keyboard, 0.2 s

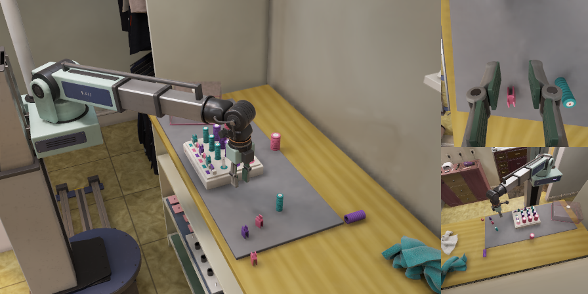R 33 875 1089, 0 100 0, 82 0 57, 30. Base. Camera 1854, -2 57 82, 100 3 0

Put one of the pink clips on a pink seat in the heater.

> d22 f8 s38 q2
